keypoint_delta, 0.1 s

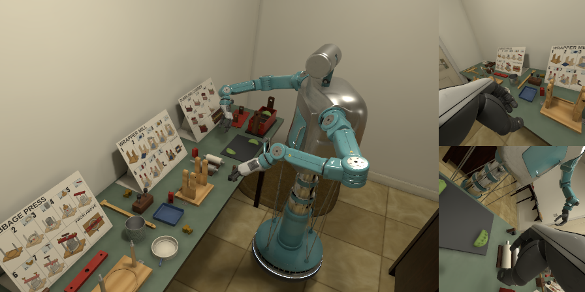R 91 1026 1691, -32 93 -19, 49 -1 -87, 29, tips 15 16 125, 15 78 125, 7 43 74. L 145 899 1099, -26 87 43, 85 0 52, 22, tips 15 -28 124, 21 -65 125, 4 -65 125. Base. Camera 1175, 4 56 83, 100 -7 0

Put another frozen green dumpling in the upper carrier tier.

R491509495520509489549509501t500500500i500500500m500500500 L500500500504500502496500498t499500500i500500500m500500500 B500500500
